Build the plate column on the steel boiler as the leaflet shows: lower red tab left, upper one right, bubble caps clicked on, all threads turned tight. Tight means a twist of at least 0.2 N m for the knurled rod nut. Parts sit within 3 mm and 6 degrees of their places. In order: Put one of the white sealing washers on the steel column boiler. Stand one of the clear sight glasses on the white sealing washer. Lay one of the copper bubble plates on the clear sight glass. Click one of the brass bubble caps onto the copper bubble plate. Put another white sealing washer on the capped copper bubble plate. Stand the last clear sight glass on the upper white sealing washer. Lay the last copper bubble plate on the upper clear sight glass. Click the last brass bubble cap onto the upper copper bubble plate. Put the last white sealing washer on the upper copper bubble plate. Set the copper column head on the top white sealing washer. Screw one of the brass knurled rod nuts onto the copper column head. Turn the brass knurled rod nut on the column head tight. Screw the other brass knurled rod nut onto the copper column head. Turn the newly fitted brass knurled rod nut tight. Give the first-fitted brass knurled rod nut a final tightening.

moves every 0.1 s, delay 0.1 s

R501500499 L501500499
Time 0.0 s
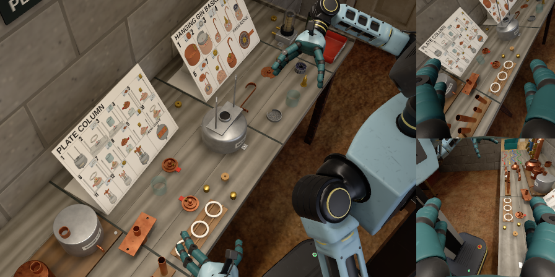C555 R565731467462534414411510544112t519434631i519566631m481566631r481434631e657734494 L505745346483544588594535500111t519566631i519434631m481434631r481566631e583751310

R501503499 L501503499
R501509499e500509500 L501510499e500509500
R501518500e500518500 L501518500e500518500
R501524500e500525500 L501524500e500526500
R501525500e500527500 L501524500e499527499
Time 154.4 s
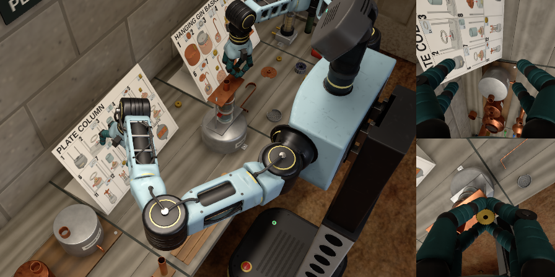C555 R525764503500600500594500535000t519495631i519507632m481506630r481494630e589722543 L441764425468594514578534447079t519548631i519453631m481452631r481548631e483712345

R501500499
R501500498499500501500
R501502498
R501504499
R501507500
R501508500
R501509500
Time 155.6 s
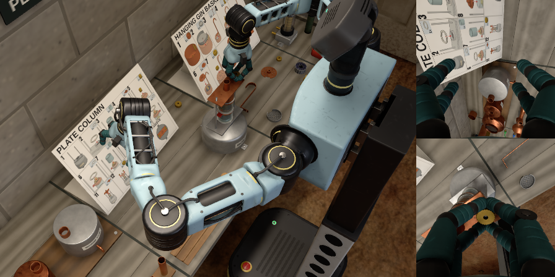C555 R525769503499600499594501535000t519495631i519507632m481506630r481494630e590724543 L441764425468594514578534447079t519548631i519453631m481452631r481548631e483712345

Rt500509496i500486493m500489495r500511495
Rt500510495i500484492m500487494r500513494
Rt500511495i500482491m500486493r500514493
Rt499511494i500482490m500485492r500515492
R501500500500504500500
R501500500500525500500
R502500500500548500500
R502500499500567500500t500510496i500484492m500488494r500512494
R501501499500576500500t500511495i500483491m500486493r500514493
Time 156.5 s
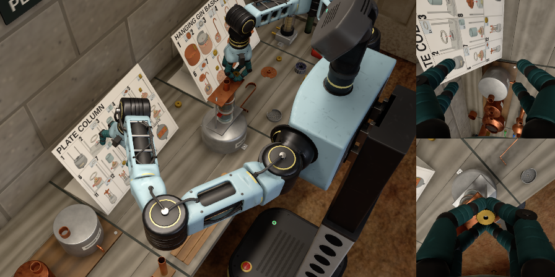C555 R525769503499600500600501505000t519495631i519506631m481505630r481494630e590725543 L441764425468594514578534447079t519548631i519453631m481452631r481548631e483712345

R501500499500579500500i500482491
R501500499499581500500m500485492e499503499
R501501499499581500500
R501501499499581500500
R501500499499581499500
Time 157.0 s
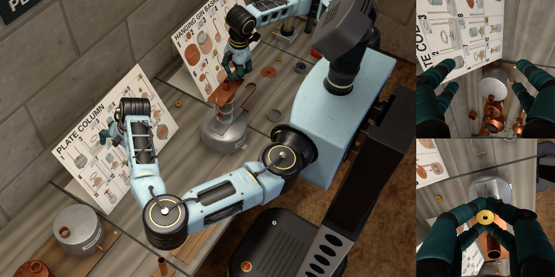C555 R525769503499600500552500414000t519495631i519506631m481505630r481494630e590727543 L441764426468594514578534447079t519548631i519453631m481452631r481548631e483712345

R501500499499581499500
R501500500500581500500e498502499
R501500500500581500500
R501500499500581500500
R501501499499581500500
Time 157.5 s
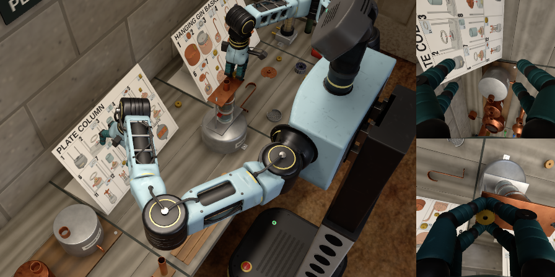C555 R525769503500600500447500415000t519495631i519506632m481505630r481494630e589728542 L441764425468594514578534447079t519548631i519453631m481452631r481548631e483712345

R501501499499581500500
R501500499499581500500
R501500499500581500500e499504499
R501500499500581500500
R502500499500581500500
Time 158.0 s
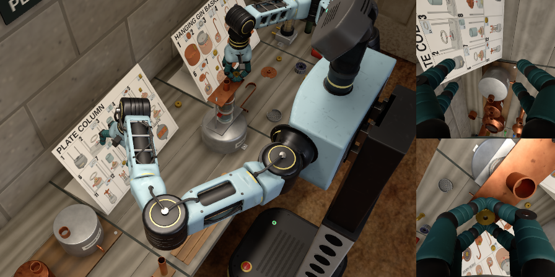C555 R525769503500600500400500510000t519495631i519506632m481505630r481494630e589730542 L441764426468594514578534447079t519548631i519453631m481452631r481548631e483712345

R501500499500581500500e502497502
R501501499500581500500
R501500499500581500500e500496501
R501500499500581500500
R501500499500581501500
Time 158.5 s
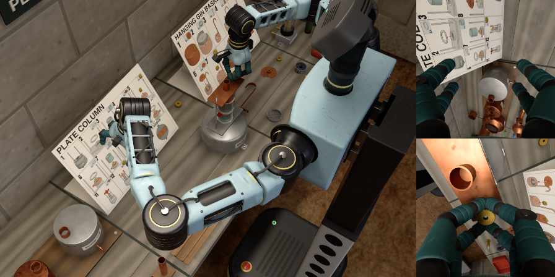C555 R525769503500600500464500593000t519495631i519506632m481505630r481494630e589730542 L441764425468594514578534447079t519548631i519453631m481452631r481548631e483712345

R501500499500581501500
R501501499500577500500e500505499
R501501499500557500500t500506496i500488493m500491495r500509495
Rt500497499i500500498m500501499r500499499
R501500499500514500500t500491500i500507499m500508500r500492500
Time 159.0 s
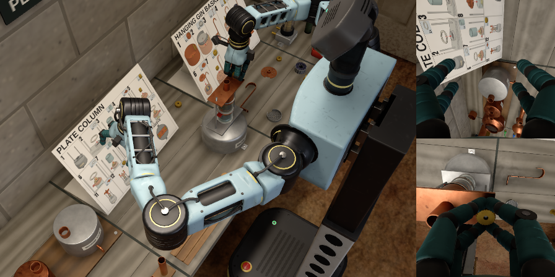C555 R525769503500600500558500582000t519495631i519506631m481506630r481495630e589731541 L441764425468594514578534447079t519548631i519453631m481452631r481548631e483712345

Rt500491501i500508500m500508501r500491501
Ri500508501m500507501
Ri500506501
Ri500502500
hold
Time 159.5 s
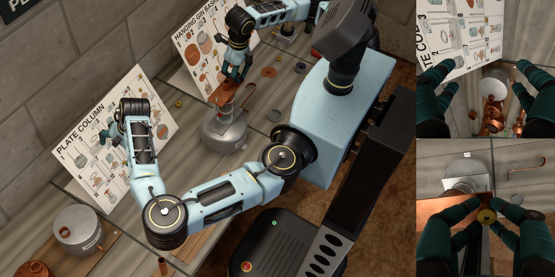C555 R525769503500600500564500577013t519486631i519515631m481514631r481486631e589731541 L441764425468594514578534447079t519548631i519453631m481452631r481548631e483712345

hold
R501500500500475500500
R502500500500450500500
R502499500500431500500
R502499500500423501500
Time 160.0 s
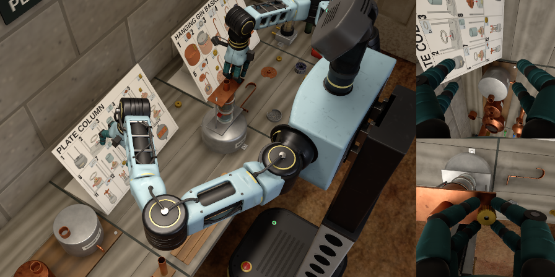C555 R525769503500600500528500596013t519486631i519515631m481515631r481486631e589731542 L441764425468594514578534447079t519548631i519453631m481452631r481548631e483712345

R501499500500420501500e501493502
R501500500500419500500
R501500500500418500500
R501499500500418500500
R501499500500418500500
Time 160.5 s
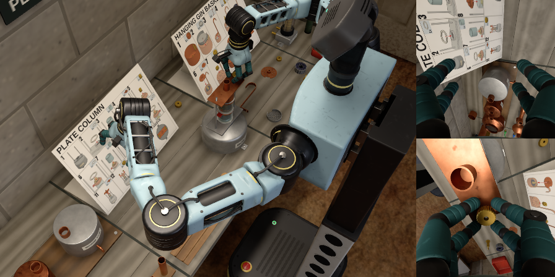C555 R525769503500600500427500568013t519486631i519515631m481515631r481486631e589729542 L441764425468594514578534447079t519548631i519453631m481452631r481548631e483712345

R501499500500418500500
R501500500500419500500e501495502
R501500500500419501500
R501500500500419501500
R501499500500418500500
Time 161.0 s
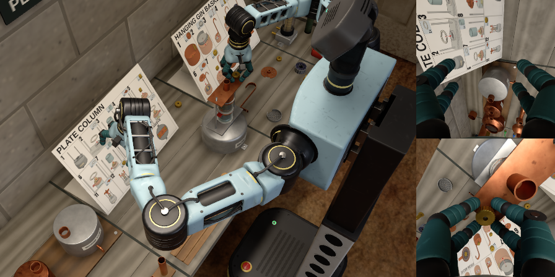C555 R525769503499600499406499465013t519486631i519515631m481515631r481486631e590727543 L441764425468594514578534447079t519548631i519453631m481452631r481548631e483712345

R502499500501418500500
R501499500501418500500e499494501
R501499500501418500500
R501499500500418500500
R501500499500419500500
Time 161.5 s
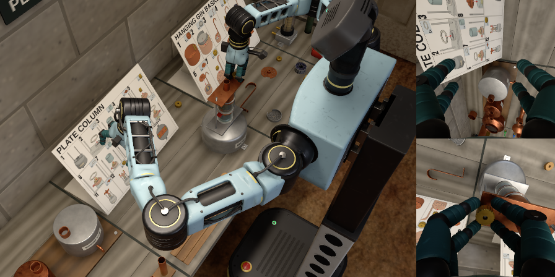C555 R525769503500600500491500400013t519486631i519515631m481515631r481486631e589725543 L441764425468594514578534447079t519548631i519453631m481452631r481548631e483712345

R502500499500419500500
R502500500500418501500
R501499500500418501500e500495501
R501499500501418501500
R501499500501418501500t500506500i500495500m500495500r500505500
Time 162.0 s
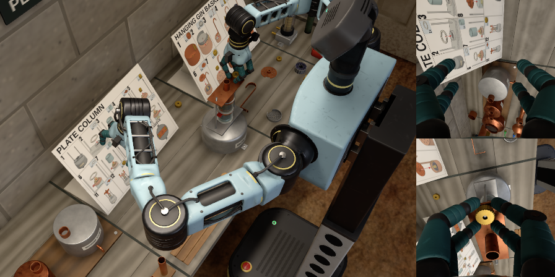C555 R525769503500600499586500448013t519486631i519515631m481515631r481486631e590724543 L441764425468594514578534447079t519548631i519453631m481452631r481548631e483712345

R501499500501418500500
R501499500500423500500t500506500m500495500
R501500500500443500500t500506499i500495500m500495500r500505500
R502500499i500495500m500495500r500505500
Ri500495500m500495500
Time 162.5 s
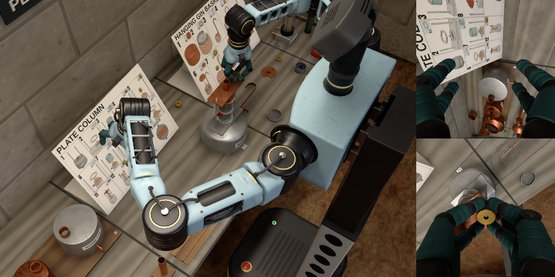C555 R525769503500600500593500536000t519494631i519509631m481508631r481492631e589724543 L441764425468594514578534447079t519548631i519453631m481452631r481548631e483712345

Ri500498499m500498499r500502499
Rt499505497i500493496m500493496r500506496
Rt499508496i500488494m500489494r500511494
R501499500500504500500t500506497i500491496m500492496r500508496
R501499499500525500500t500506497i500490495m500491496r500509496e499497500
R501499499500549500500t500507497i500489495m500490495r500510496
